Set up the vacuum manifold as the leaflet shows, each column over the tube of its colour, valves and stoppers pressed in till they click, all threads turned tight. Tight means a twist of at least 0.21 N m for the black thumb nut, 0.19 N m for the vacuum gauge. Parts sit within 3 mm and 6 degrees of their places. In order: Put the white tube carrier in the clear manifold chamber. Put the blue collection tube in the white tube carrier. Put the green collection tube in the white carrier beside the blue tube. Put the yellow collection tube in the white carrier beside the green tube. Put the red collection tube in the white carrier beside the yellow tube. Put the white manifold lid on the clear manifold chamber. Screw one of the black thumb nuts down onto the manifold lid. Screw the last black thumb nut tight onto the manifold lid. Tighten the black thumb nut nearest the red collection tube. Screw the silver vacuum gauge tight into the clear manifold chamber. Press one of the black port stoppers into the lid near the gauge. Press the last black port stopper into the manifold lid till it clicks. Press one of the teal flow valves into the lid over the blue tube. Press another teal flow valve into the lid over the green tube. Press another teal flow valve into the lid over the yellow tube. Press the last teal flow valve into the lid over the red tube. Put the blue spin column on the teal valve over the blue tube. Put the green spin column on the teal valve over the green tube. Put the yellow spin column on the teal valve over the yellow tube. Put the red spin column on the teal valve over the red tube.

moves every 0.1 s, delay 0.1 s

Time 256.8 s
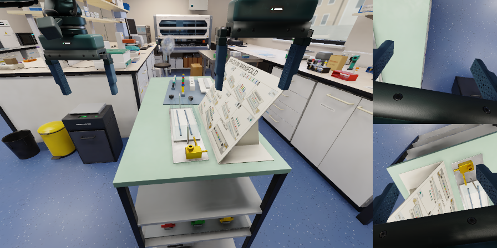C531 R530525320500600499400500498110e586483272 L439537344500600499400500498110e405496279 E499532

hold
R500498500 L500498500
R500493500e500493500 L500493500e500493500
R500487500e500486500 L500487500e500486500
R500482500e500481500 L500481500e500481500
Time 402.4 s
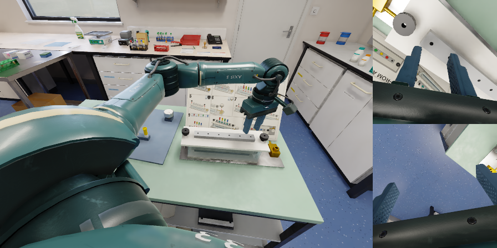C539 R589521268499600500432500573110e590480194 L558597354500600500411499455038e484544350 E547540

L475500502500454500500
L475501502499454500500e474499503
L475501502499453500500e474497503
Re500502500 L474500503500452500500
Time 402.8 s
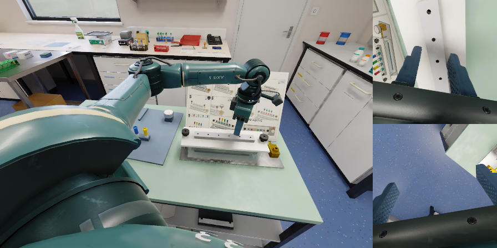C539 R589522268499600500432500573110e591480194 L547598355500600499462499407038e473546352 E547540

L474500503500453501500
L475499502500453500500
L475501502500454500500
L475500503500453500500
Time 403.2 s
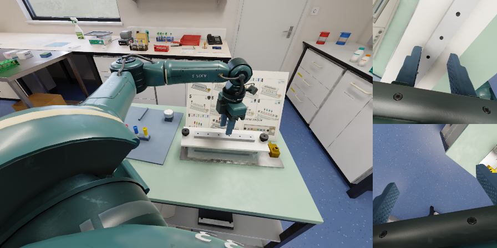C539 R589522268499600500432500573110e591480194 L534598356500600500541500409038e458544352 E547540

L474500502500453500500
L474500502500454500500
L475500503499454500500
L475500503499454501500
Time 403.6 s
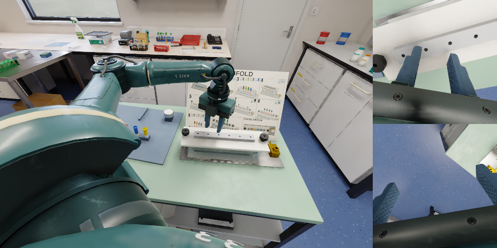C539 R589522268499600500432500573110e591480194 L522598357500600500591499458038e447544350 E547540

L475500502500453501500
L475500502500454500500
L475500502500454500500
L475500502500453500500
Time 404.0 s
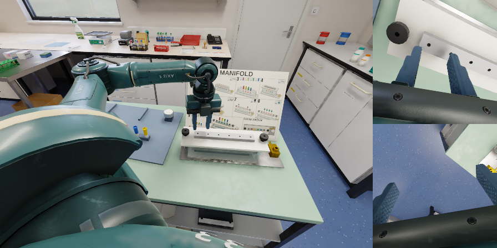C539 R589522268499600500432500573110e591480194 L511597358500600500596500528038e437544346 E547540

L476501502500454500500
L477502502499456500500
L480506502499462500500
L487512501500473501500
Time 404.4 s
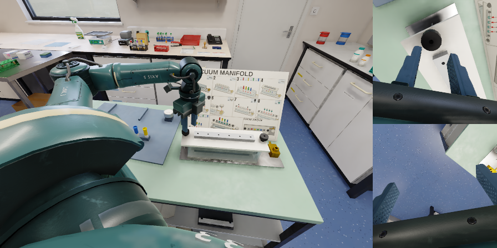C539 R589522268499600500432500573110e591480194 L501599359500600499559500581038e428544342 E547540

L493516501500485501500
L497517501500495500500
L499513500500499500500
L500506500
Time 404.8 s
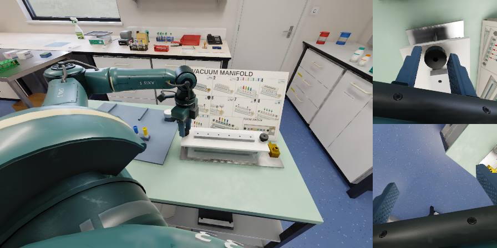C539 R589522268499600500432500573110e591480194 L499605359500600499547501588038e426544341 E547540

hold
hold
L500500500500500500462
hold
hold
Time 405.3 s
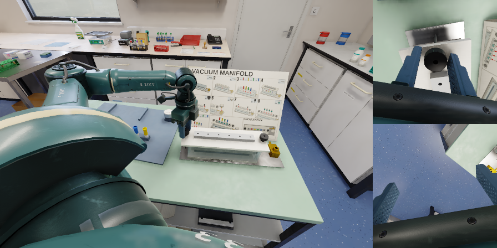C539 R589522268499600500432500573110e591480194 L499606359500600500547501588031e426545341 E547540

hold
L500500499500504500500
L500500499500523500500
L500500499500544500500
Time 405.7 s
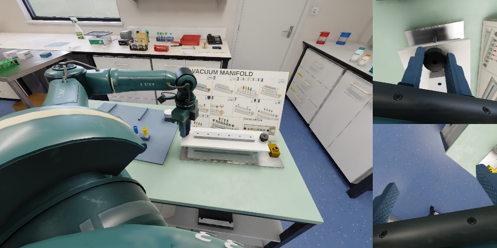C539 R589522268499600500432500573110e591480194 L499606359500600500553501585029e426545341 E547540

L500500499500552500500
L500500499500553500500e499497501
L500500499500554500500
L500500499500555500500
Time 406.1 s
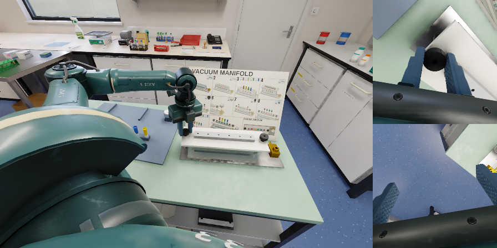C539 R589522268499600500432500573110e591480194 L499606359500600500597500523029e427544341 E547540

L500500499500553500500
L500500499500553500500
L500500499500553500500
L500500499500554500500
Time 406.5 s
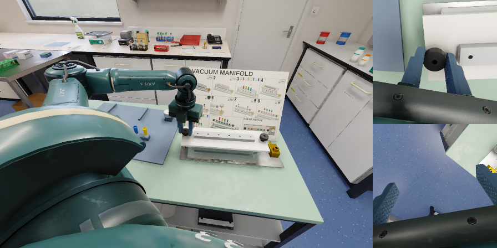C539 R589522268499600500432500573110e590480194 L499606359500600500584500446029e427544341 E547540

L500500499500554500500
L500500499500553500500
L500500499500554500500e501498501
L500500499500554500500
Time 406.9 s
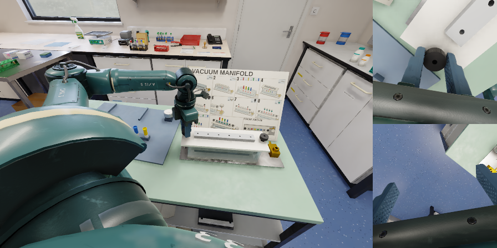C539 R589522268499600500432500573110e591480194 L500606359500600500518500402029e427544342 E547540

L500500499500552500500
L500500499500552500500
L500500499500553500500
L500500499500554500500
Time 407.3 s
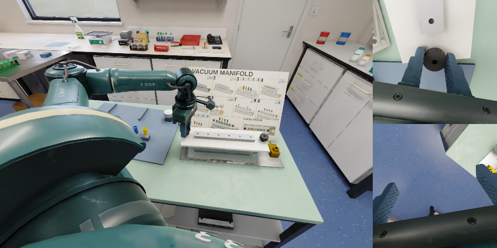C539 R589522268499600500432500573110e591480194 L500606359500600499451499413029e427544342 E547540

L500500499500554500500
L500500499500550500500
L500500500500531500500
L500500500
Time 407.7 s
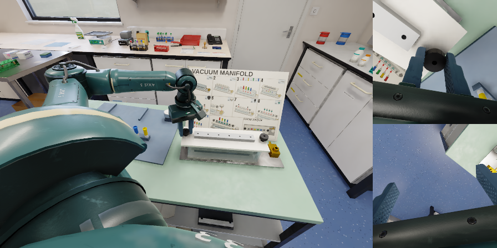C539 R589522268499600500432500573110e591480194 L500606359500600500402500478027e426545341 E547540

hold
hold
L500500500500512501500e500496502
L500500500500522501500
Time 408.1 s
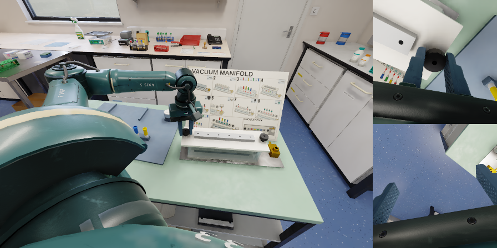C539 R589522268499600500432500573110e591480194 L500606359500600500402500482027e426545341 E547540

L500500500500517500500
hold
hold
L500500500500502500511
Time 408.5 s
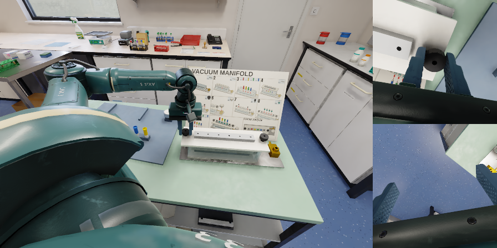C539 R589522268499600500432500573110e591480194 L499606359500600500400500501027e427544342 E547540

hold
hold
hold
L500498500500500500500
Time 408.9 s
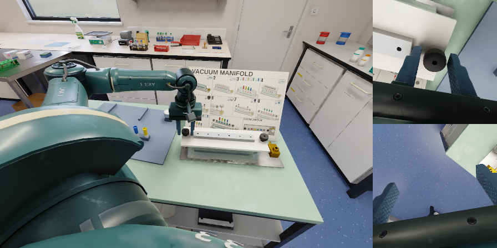C539 R589522268499600500432500573110e591480194 L499606359500600500400500503038e427544342 E547540

L499489500500498500500
L497479502500494500500
L490479506500478500500
L482486510500462500500
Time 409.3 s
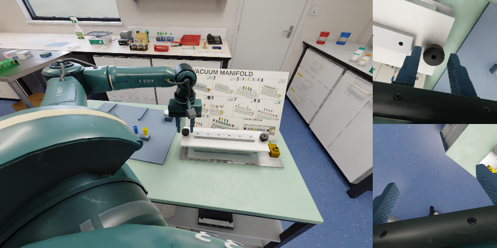C539 R589522268499600500432500573110e591480194 L499601359500600500400500499038e426543341 E547540

L476493514500454500500
L473498516500451500500
L473501516500451500500
L474503515500451500500
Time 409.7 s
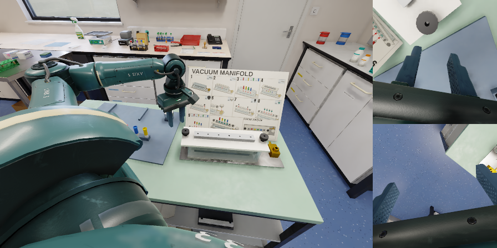C539 R589522268499600500432500573110e591480194 L488597366500600500429500430038e418542336 E547540

L474505515500452500500
L473506515500451500500
L474505515500451500500
L475505515500451501500
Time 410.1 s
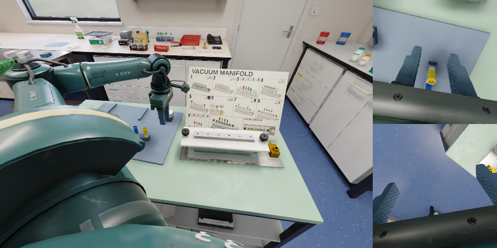C539 R589522268499600500432500573110e591480194 L476599373500600499496499400038e412541331 E547540

L477506516500451501500
L480506516500451500500
L484506516501451500500
L488505518501450500500
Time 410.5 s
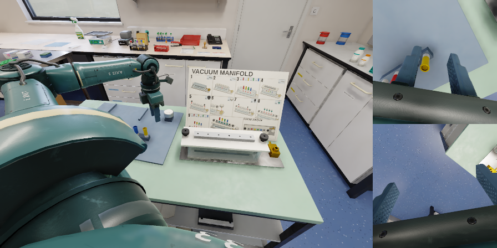C539 R589522268499600500432500573110e591480194 L467601379500600499558499419038e411540330 E547540

L492506519500451500500
L496506519500451500500
L501506519500451501500
L505505520500451501500
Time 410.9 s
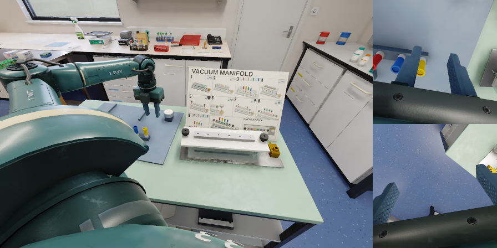C539 R589522268499600500432500573110e591480194 L463604387500600499598500482038e413541332 E547540

L509505521501450500500
L512506521501451500500
Re500500500 L516506522500451500500e523503516
L519506522500451500500e527501518
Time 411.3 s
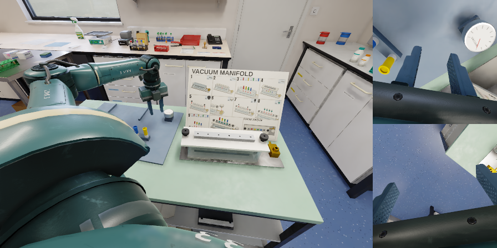C539 R589522268499600500432500573110e591480194 L468607397500600499579501562038e423544340 E547540

L520504523501452500500
L518506521500455501500
L514504516500466501500
L510503510501476500500
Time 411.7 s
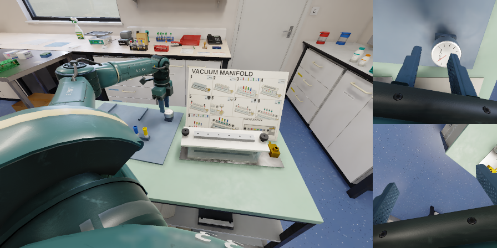C539 R589522268499600500432500573110e591480194 L476609407499600499521501598038e435545346 E547540

L504501505501488500500
hold
hold
hold
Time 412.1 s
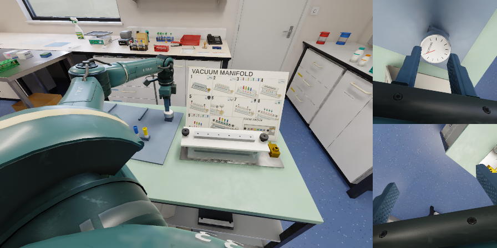C539 R589522268499600500432500573110e591480194 L478610409499600499505501600038e437545346 E547540

L500500500500500500528
hold
hold
hold
hold
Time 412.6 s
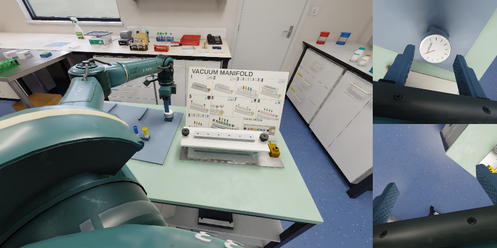C539 R589522268499600500432500573110e591480194 L478610409499600499505501600060e437545346 E547540

hold
L501504500
L501511500
L500516500
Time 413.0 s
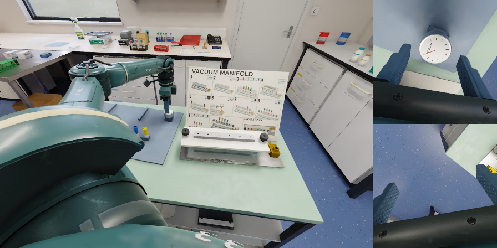C539 R589522268499600500432500573110e591480194 L478612409499600499505501600066e437546347 E547540

L500517500
L500515500
L500510500
L499505500
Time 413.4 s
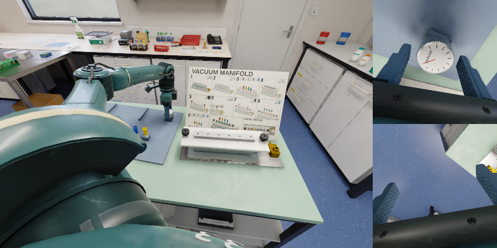C539 R589522268499600500432500573110e591480194 L478618409499600499505501600066e438548347 E547540

L500502500
hold
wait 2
L500500500500500500460
L500500500500500500460
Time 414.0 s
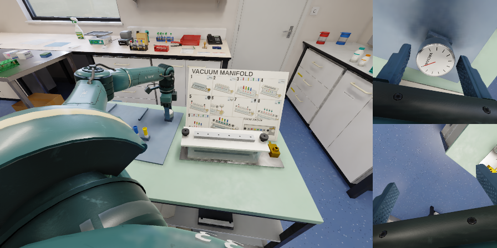C539 R589522268499600500432500573110e591480194 L478619409499600499505501600066e438548347 E547540

L500500500500500500460
L500500500500500500460
L500500500500500500460
L500500500500500500490
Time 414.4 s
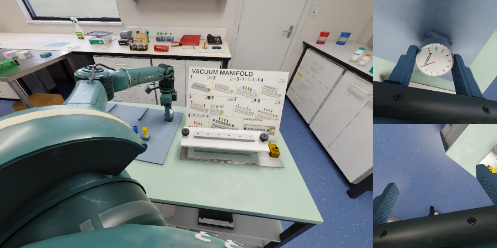C539 R589522268499600500432500573110e591480194 L478619409499600499505501600048e438548347 E547540

L500493500500500500490
L500482500500500500490
L499470491500501500500
L497461475500502500500
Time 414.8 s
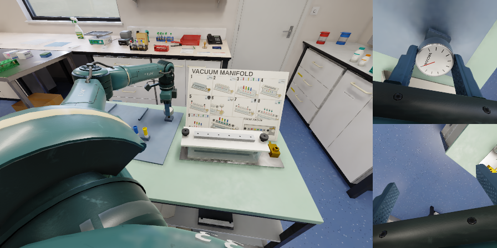C539 R589522268499600500432500573110e591480194 L478614408499600499505501600048e438547347 E547540

L498456462500504499500
L499455454499505500500
L509460452499505500500
L526467454499505500500
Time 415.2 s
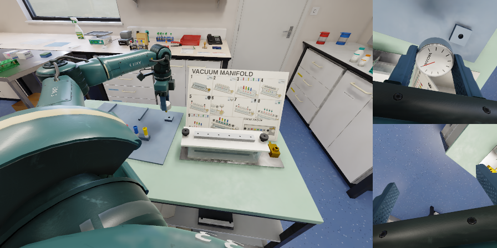C539 R589522268499600500432500573110e591480194 L479593389500600500512500599048e422542339 E547540

L542477461499506500500
L555488471499506500500
Re500500499 L562495477499505500500e540497521
L564498480500504500500e545496520
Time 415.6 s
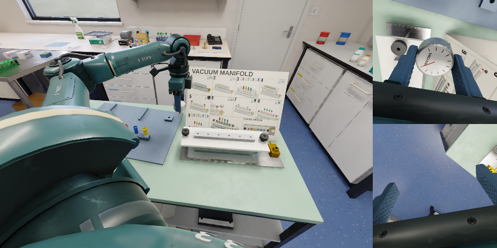C539 R589522268499600500432500573110e591480194 L501586374499600499520501598048e433541345 E547540

L563498481500504500500e550498518
L563500481500504500500e552499514
L565501481500502499500e557499511
L563501482500499499500e557500506
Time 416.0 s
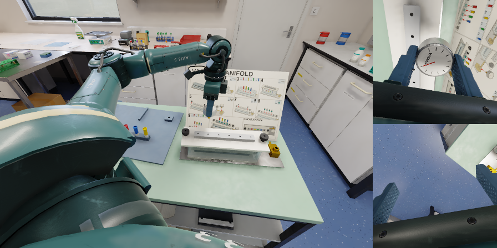C539 R589522268499600500432500573110e590480194 L529586366499600499525501597048e456540351 E547540

L563502482500496499500e559499501
L564505483500494500500e561500496
Re501499500 L563506484500492500500e560500490
L563507484501491499500
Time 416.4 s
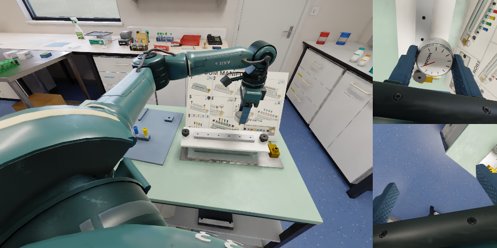C539 R589522268499600500432500573110e591480194 L554589359499600499518502598048e477541351 E547540

L563506484501490499500
L561506484500490499500
L552506487500491499500
L538505491501494500500
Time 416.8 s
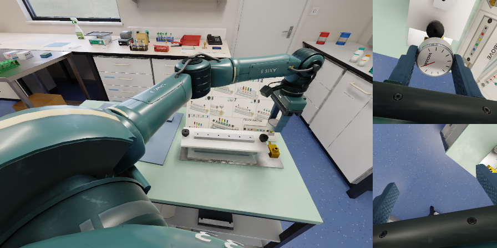C539 R589522268499600500432500573110e591480194 L581592352499600498504502600048e504541342 E547540

L522502496501496500500
L508500500
hold
hold
